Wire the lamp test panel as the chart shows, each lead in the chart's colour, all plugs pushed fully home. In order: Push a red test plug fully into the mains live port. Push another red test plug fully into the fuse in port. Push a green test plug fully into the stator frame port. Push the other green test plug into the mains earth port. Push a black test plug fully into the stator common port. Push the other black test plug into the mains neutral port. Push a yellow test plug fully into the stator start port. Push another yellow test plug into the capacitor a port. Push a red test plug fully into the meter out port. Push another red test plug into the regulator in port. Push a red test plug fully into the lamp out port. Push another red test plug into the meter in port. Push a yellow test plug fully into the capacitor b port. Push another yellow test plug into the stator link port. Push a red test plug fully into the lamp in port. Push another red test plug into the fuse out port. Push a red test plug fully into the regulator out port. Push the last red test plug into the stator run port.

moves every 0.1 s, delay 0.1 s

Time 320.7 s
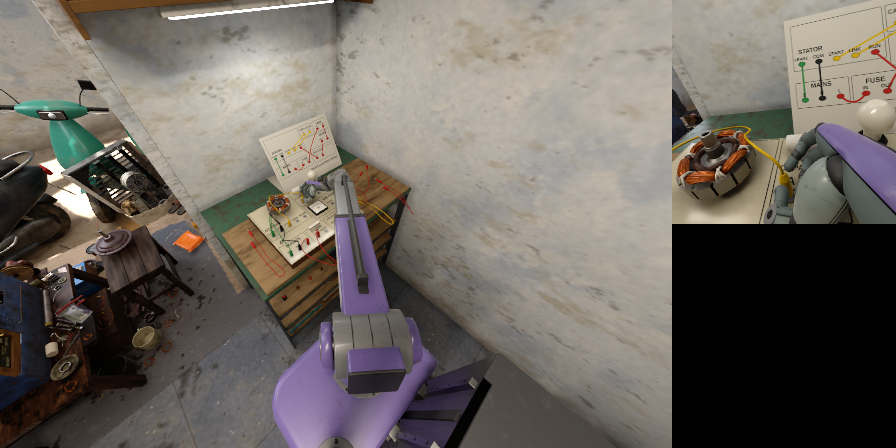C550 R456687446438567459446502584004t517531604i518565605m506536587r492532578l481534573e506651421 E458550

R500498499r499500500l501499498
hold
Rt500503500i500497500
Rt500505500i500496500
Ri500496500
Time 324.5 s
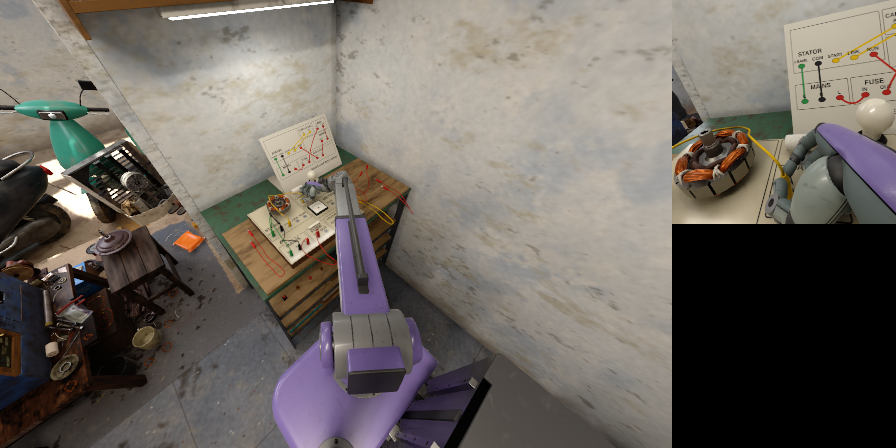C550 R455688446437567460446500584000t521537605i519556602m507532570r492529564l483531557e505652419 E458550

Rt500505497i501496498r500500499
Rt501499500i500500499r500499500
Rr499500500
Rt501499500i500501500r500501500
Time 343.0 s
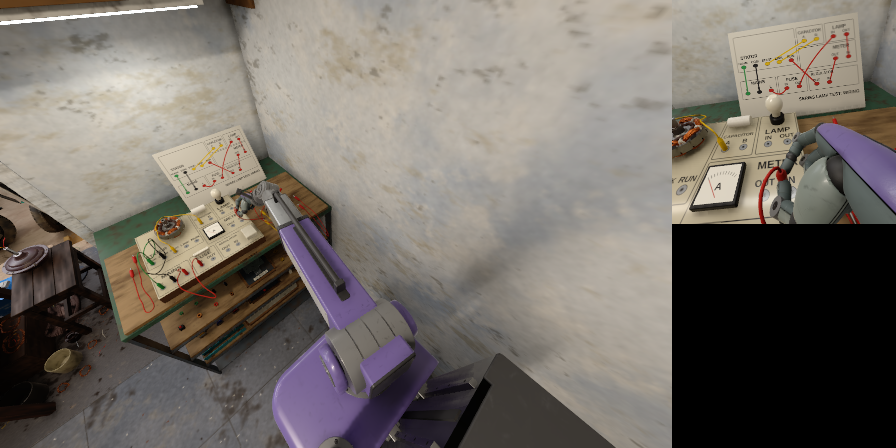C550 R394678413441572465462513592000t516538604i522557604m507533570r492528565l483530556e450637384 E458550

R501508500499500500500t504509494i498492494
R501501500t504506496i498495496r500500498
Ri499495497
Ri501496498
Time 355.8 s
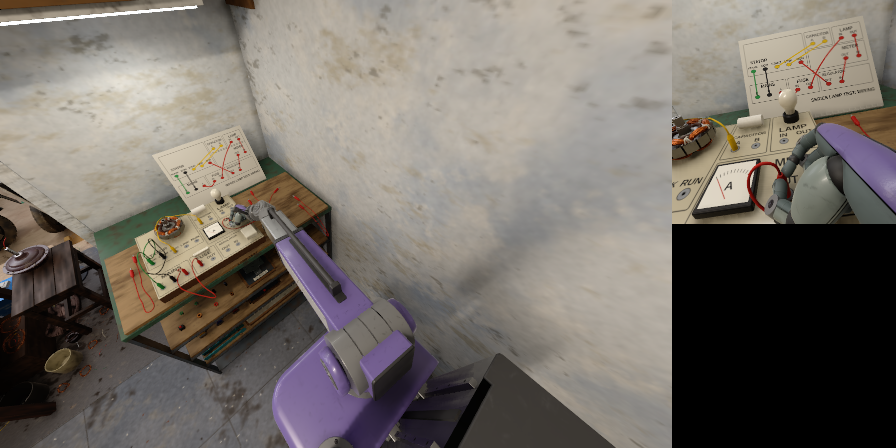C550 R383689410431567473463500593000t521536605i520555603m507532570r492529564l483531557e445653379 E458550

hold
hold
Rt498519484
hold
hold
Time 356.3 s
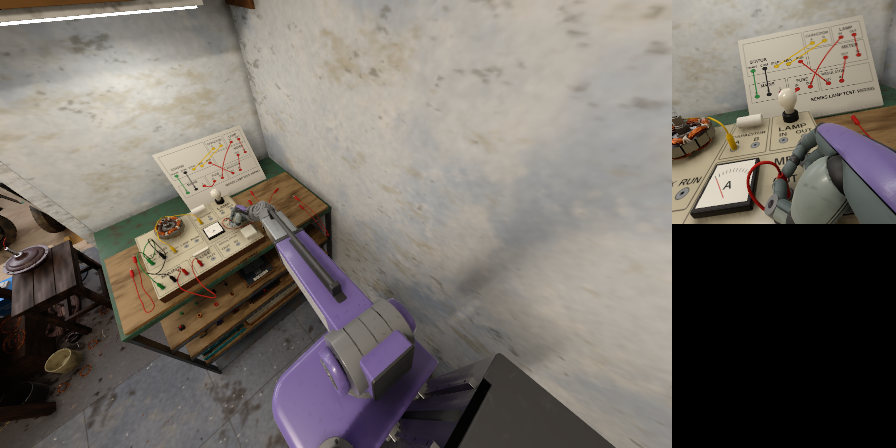C550 R383690410431567473463499593000t521536605i519555603m507532570r492529564l483531557e445653379 E458550

R499503500
R499500500
R499498500
R499496499t499515488i503488492r500500499
Rt500506496i501496497
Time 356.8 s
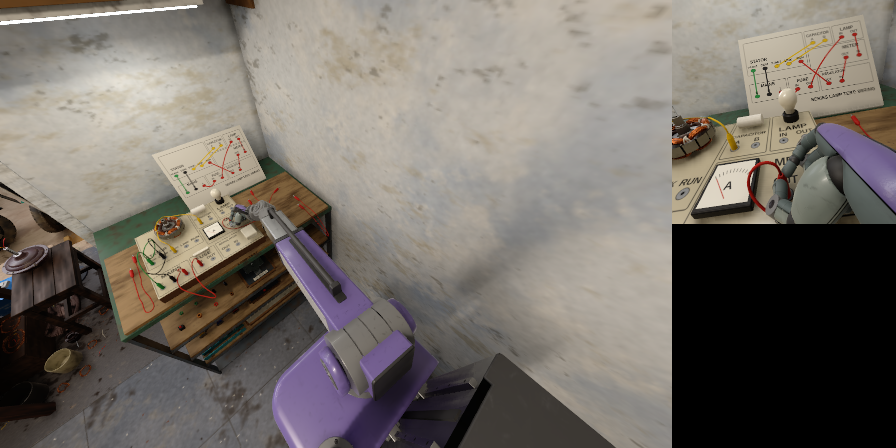C550 R384689410431567473463500593000t520536606i519556603m507532570r492529564l483531557e445652378 E458550

Rt501499500i500500499r499500500l499500500
R501498500r499500500l499500500
Rt501498500i500501500r500500499l501500500
Rr501500500l501500500
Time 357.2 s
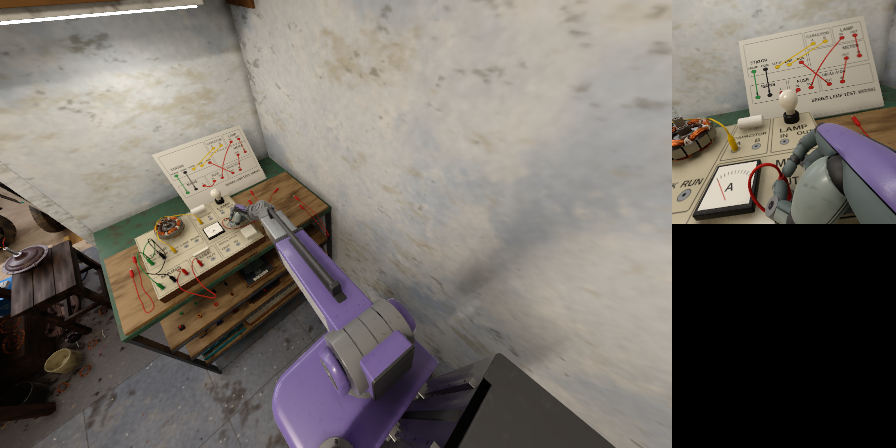C550 R383689409431567473463500593000t520536606i519556603m507532570r491529564l482531556e445652378 E458550

Rt501496500i500503501
Rt500494501i499508502m500500504r500500503l500500502
Rt499496500m500501507l500500508
Rt498499499m500502511r499501509l500499508
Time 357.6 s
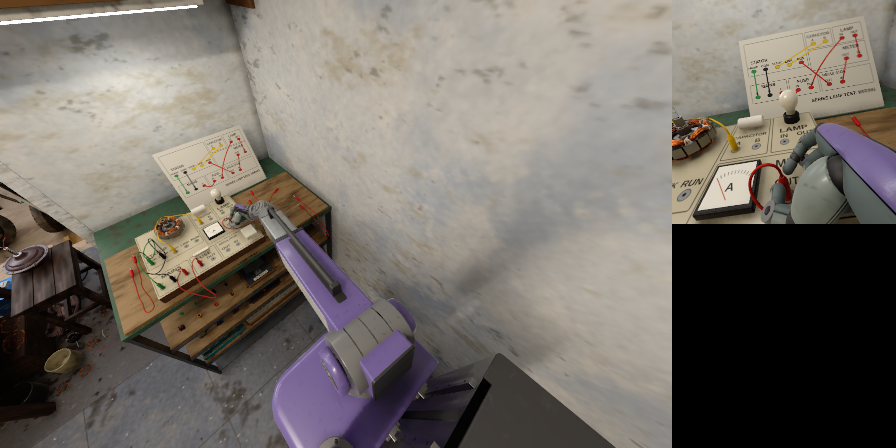C550 R384689409431567473463500593000t521532606i519560604m507532571r492529565l483531557e445652378 E458550

Rt498501498m500502510l500501508
Rm500500506l500501504
Rt499499499i500501500m500501503r500501503l500501502
R503498501m500501503r500501503l500501502
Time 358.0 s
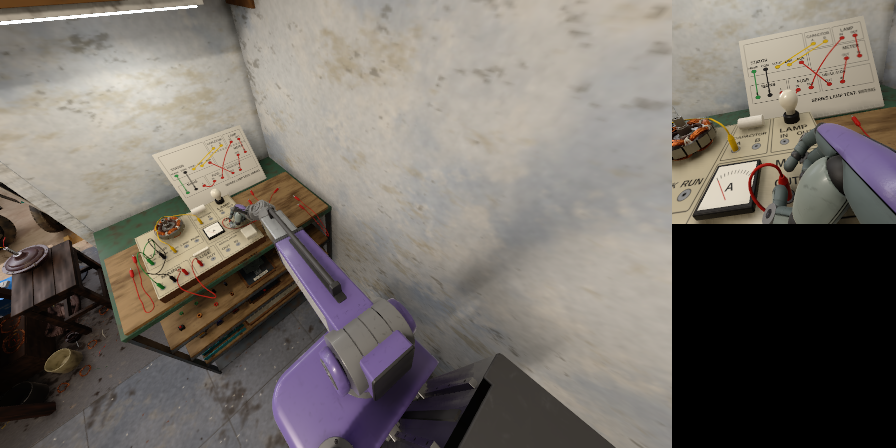C550 R384689409431567473463500593004t518531604i518565605m507534583r492530574l482531566e445652378 E458550

R505495502l500501502
R511491504m500501502r500501502l500501504
R517487505m500502502
R526485507
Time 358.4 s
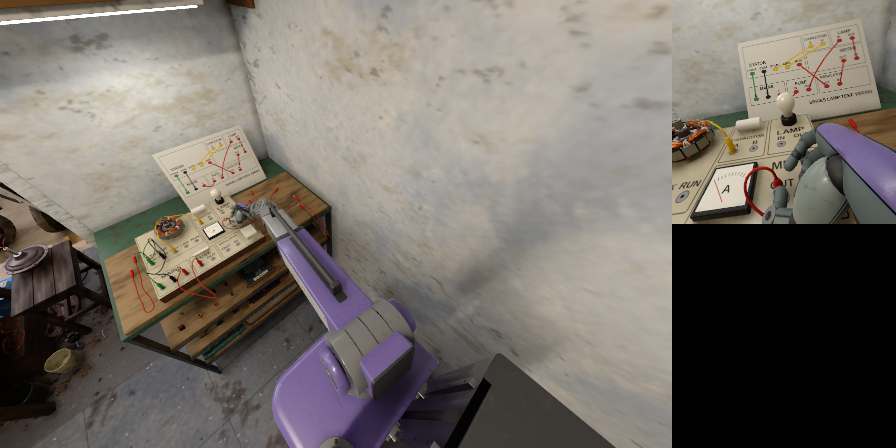C550 R386686411431567473463500593006t518529604i518566605m507535586r492531577l482532569e447651379 E458550

R529486506
R521491504
hold
hold
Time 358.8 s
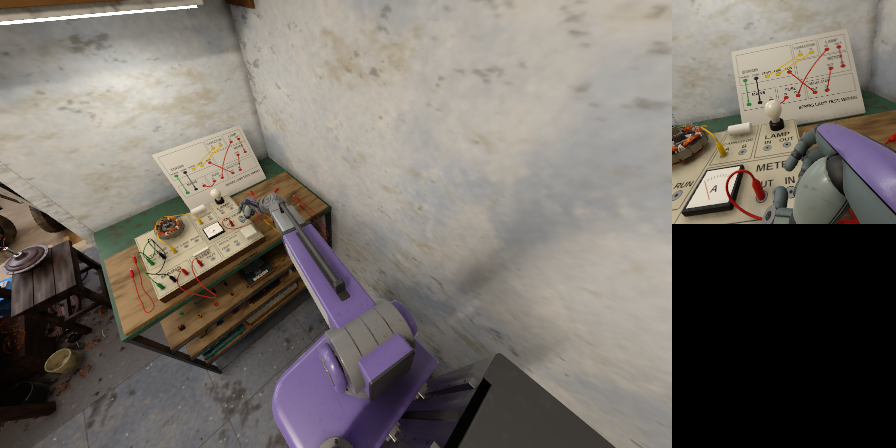C550 R395682413431567473463500593006t518529604i518566605m507536587r492531578l482532570e455646380 E458550

R501499500
hold
hold
R501492502501500500500
R503485507504500499500
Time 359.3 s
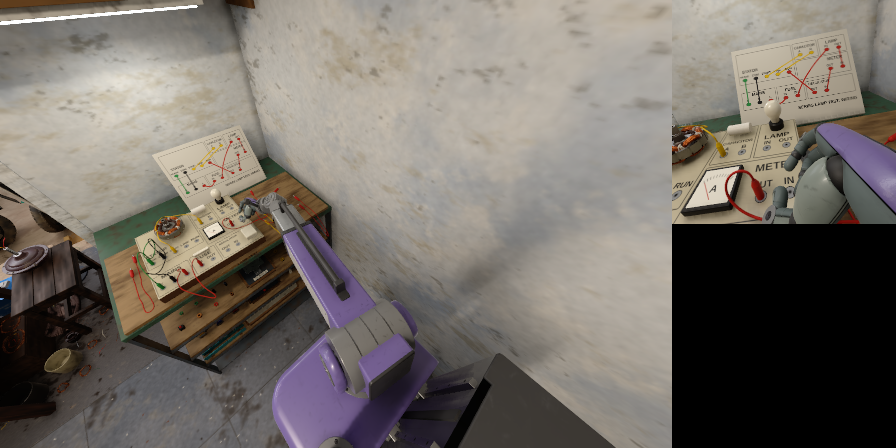C550 R395682413431567473463500593006t518529604i518566605m507536587r492531578l482532570e455646380 E458550

R508488520510501495500
R513497532515502489500
R515503541519502484500
R515505541521501480500
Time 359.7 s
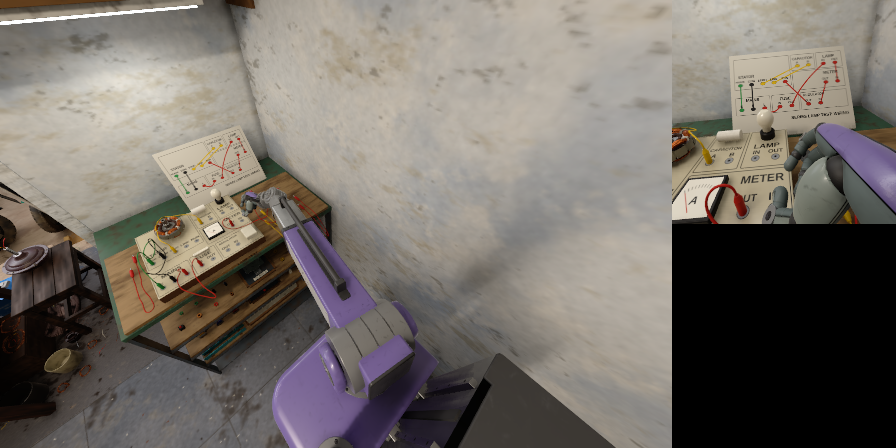C550 R398679420436574482463491593006t518529604i518566605m507536587r492531578l482532570e455642384 E458550

R514506540522499478500
R513506537521497477500
R513506535521496477500
R512506534520495476500
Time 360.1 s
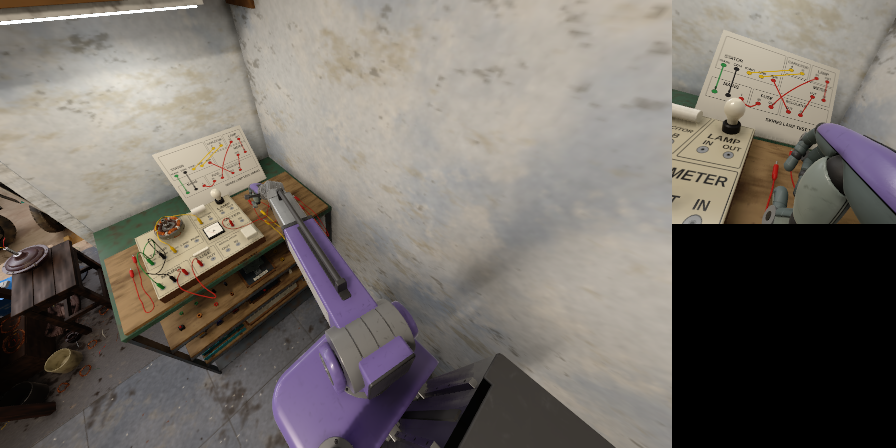C550 R404682437460591505457477587006t518529604i518566605m507536587r492531578l482532570e452640391 E458550

R512506534519495475500
R512505534518495475500
R512505535518494474500
R512506536517494473500
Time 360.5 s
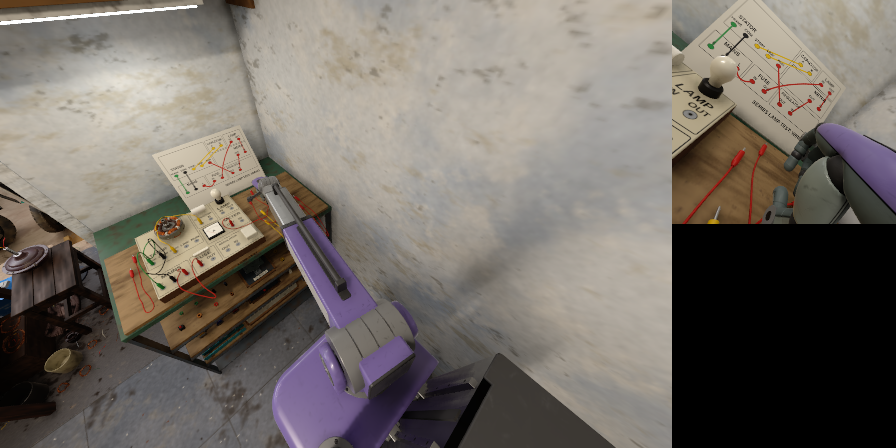C550 R410685450486596525444472578006t518529604i518566605m507536587r492531578l482532570e447641398 E458550

R513507537516494473500
R514508539515494473500
R514509540512496474500
R513512538509497477500
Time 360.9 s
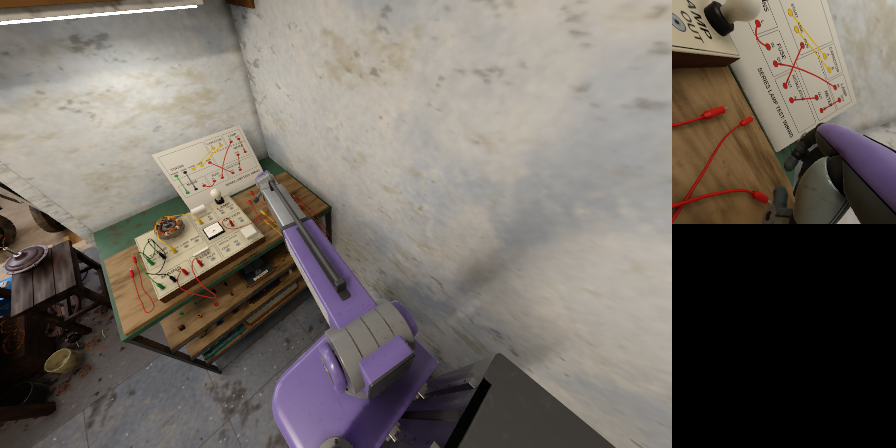C550 R416687466517587546429479567006t518529604i518566605m507536587r492531578l482532570e442644406 E458550

R509516526506498483500
R505518513503498489500
R502511503
hold
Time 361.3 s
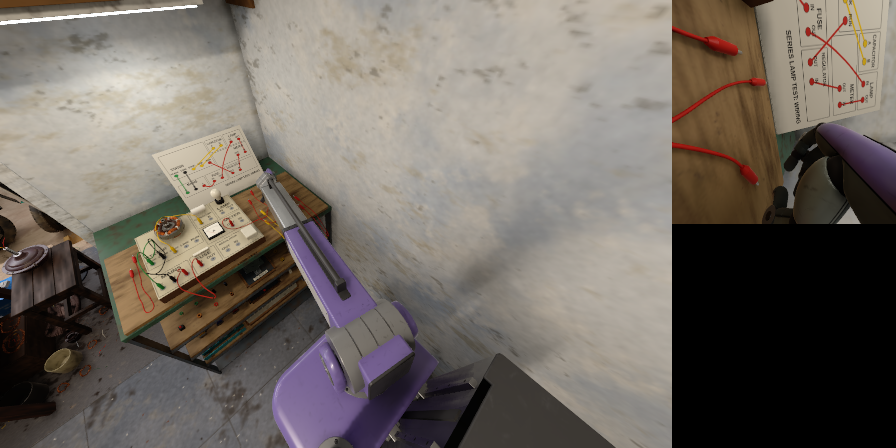C550 R421692479537574556422493562006t518529604i518566605m507536587r492531578l482532570e438651415 E458550

hold
hold
R500506498500497500500
R499512497500494500500
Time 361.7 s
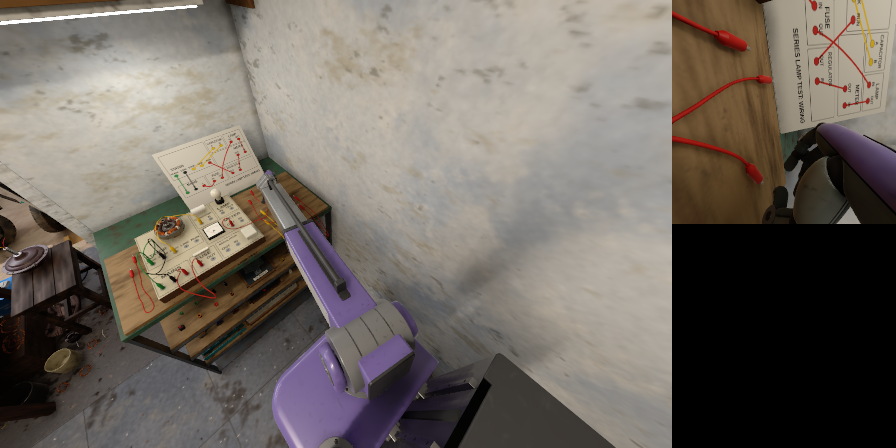C550 R421694480539573556421495561006t518529604i518566605m507536587r492531578l482532570e438652415 E458550

R500516498500494500500
R500516499500495500500
R501514499
R501511499
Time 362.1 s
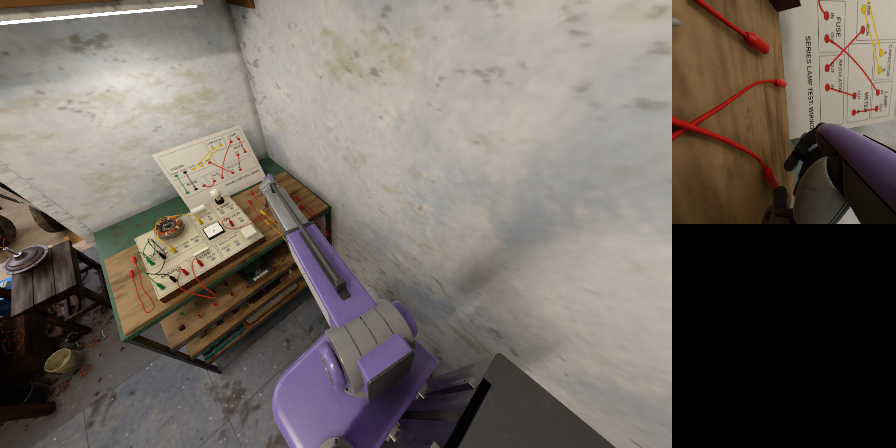C550 R420700480535573559417495555006t518529604i518566605m507536587r492531578l482532570e439657415 E458550

R501507499
R501505499
R501503499
R501503500i499500500
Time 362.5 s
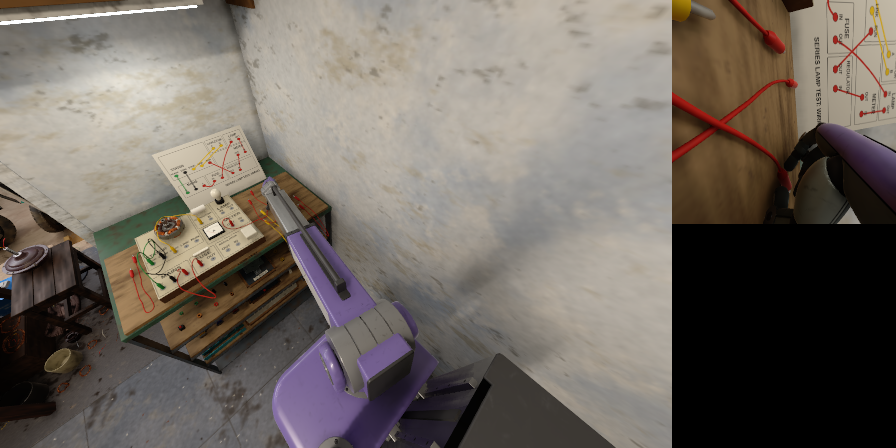C550 R420704479534573559416495555006t517530603i518566605m507536587r492531578l482532570e440660415 E458550

Rt501501501i500498500
Rt501504501i500495499
Ri501495499
hold
Rt502503500i501495499
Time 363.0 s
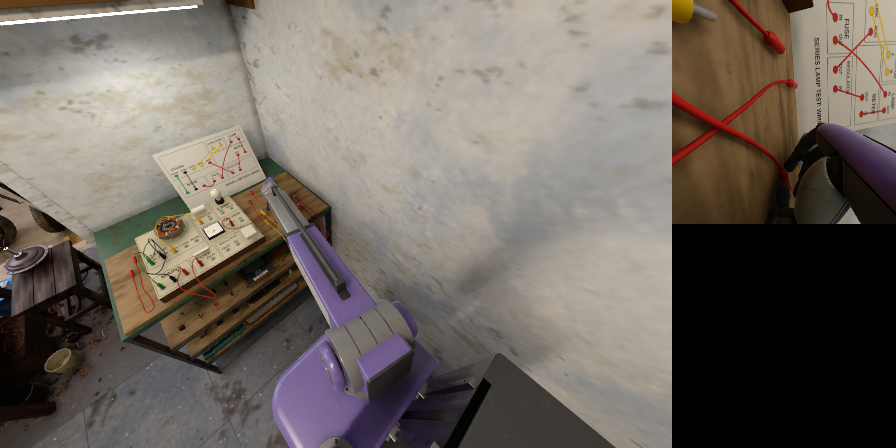C550 R420704480534573559416495555004t516532604i518565605m507536587r492531578l482532570e440660416 E458550

hold
Rt502503500i501495499
Ri501495499
hold
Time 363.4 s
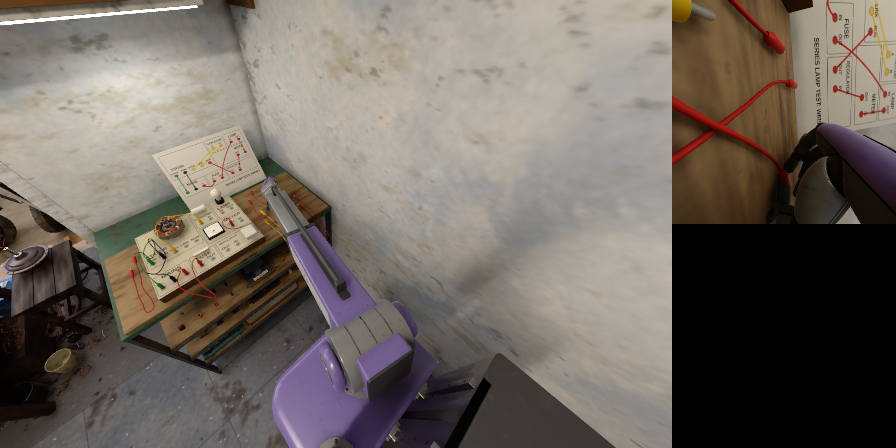C550 R420704480534573559416494555001t516534604i518563605m507536587r492531578l482532570e440660416 E458550

Rt501503500i501495499
hold
Rt501503500
Ri501495498
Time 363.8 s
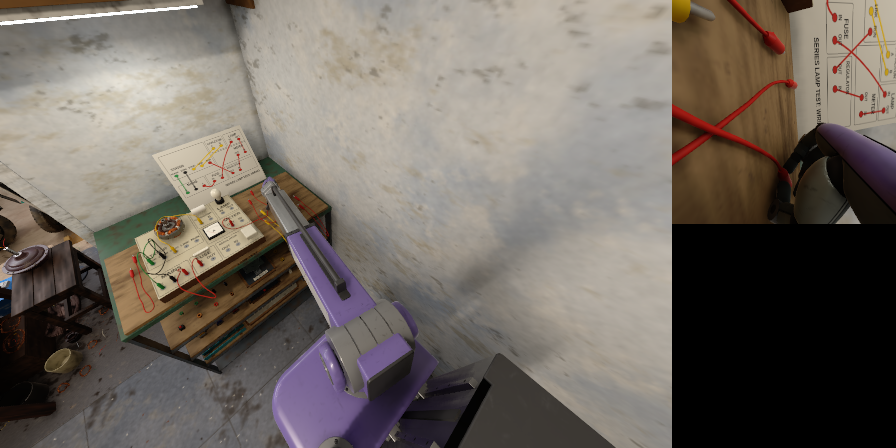C550 R420704480534573559416494555000t516536604i518562605m507536587r492531578l482532570e440660416 E458550

Rt501498500i500499499
Rt502503497i502493496m500499498r500500498l501500499
Rt502509494i502487493m500498496r500499496l501499496
Rt503514492i504484490m500498496l502499496
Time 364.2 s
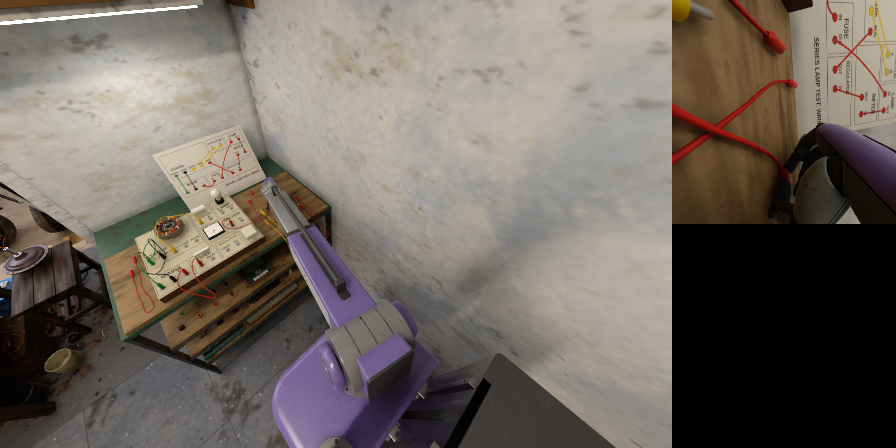C550 R420704480534573559416494555000t517537603i518562604m507536587r492531578l482532570e440660416 E458550

Rm500498496r500499496l502499496
Rt502514493m500498496r500499496l502500496
Ri503486492m500498496r500499496l501499496
Rm500499496r500499496l501499496
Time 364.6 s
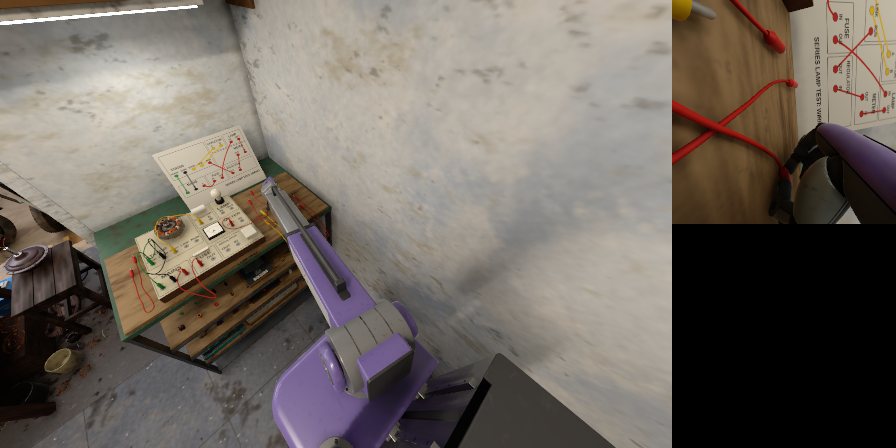C550 R420704480534573559417494555000t517538603i519559603m507534581r492530573l484531564e440660416 E458550

Rm500499496r500499496l500499496
R501499500t502512492i503486492m500499496r500499496
R501493500i503487492m500499496r500499496
R501482496499501502500t502511493m500499496r500499496l500501499
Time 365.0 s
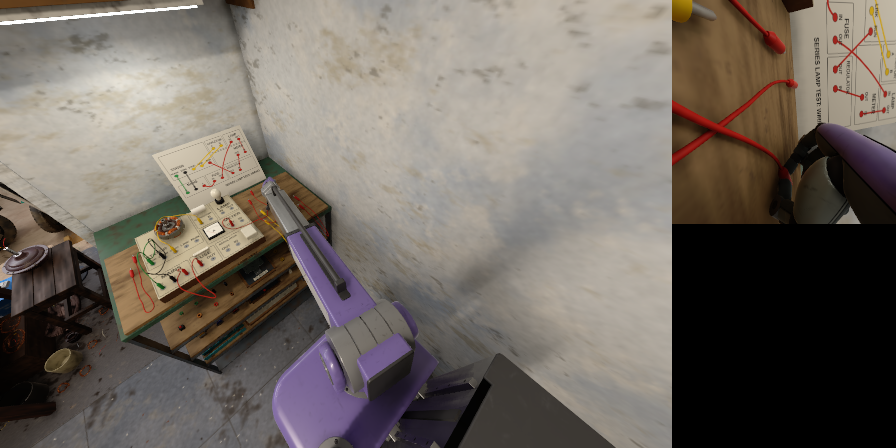C550 R420704479534573559417495555000t517539603i519559604m507532576r492529569l484530559e440660416 E458550

R500468488498504505500t502508495i502492495m500500497r500500496l500501499
R498458476497509510500t501504498i501495498m500500497l500501499
R495455464495515515500
R494456457494519520500t501506497i501494497m500501498r500501498
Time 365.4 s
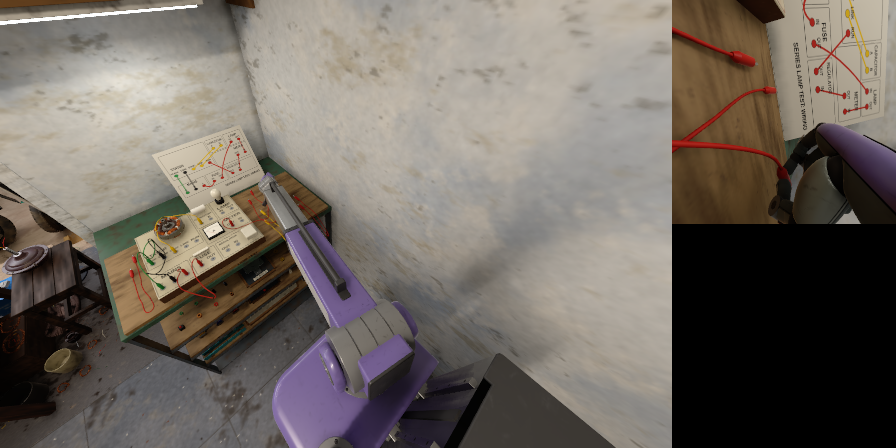C550 R420696476533576557419492558000t518538603i519559604m507531573r492528565l483531557e440651411 E458550

R494461457494521521500t500507496i501493496
R495468459494522522500t501508495i502491495m500501499
R495474460494522522500t501510494i502490494
R494477460495521522500t501511493i502489493
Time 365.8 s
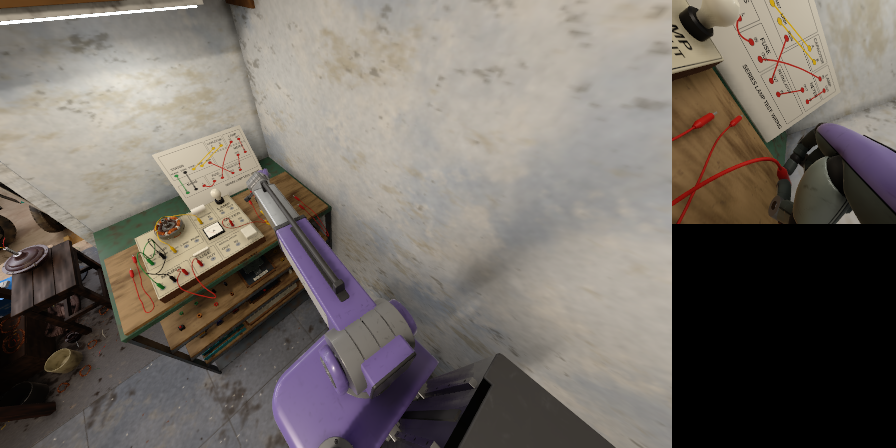C550 R417679458522589541445477580000t517538603i519559604m507532570r492529564l483531557e438636396 E458550

R494482459495522522500
R494486459496522522500t502513493i503488493
R495490458496522522500
R494494458497522522500
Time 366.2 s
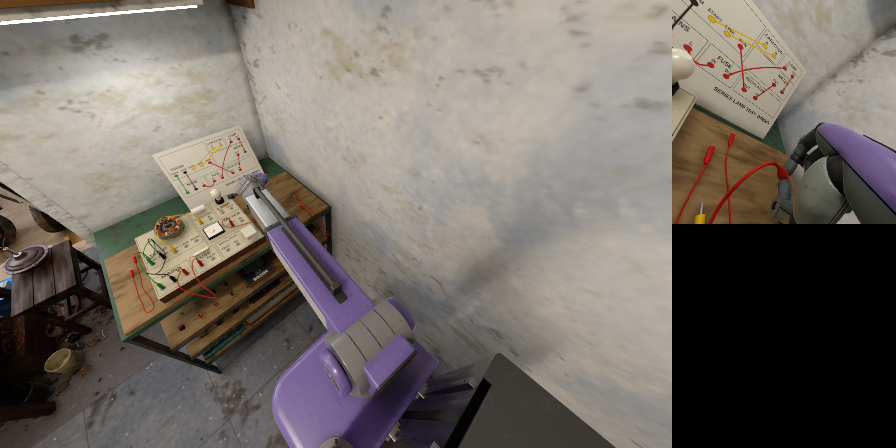C550 R414671441504595531480470593000t517538603i519559604m507533570r492529564l483531557e437630380 E458550

R494497459497522522500
R494499459497522522500
R494501458497522522500
R493502456498522522500
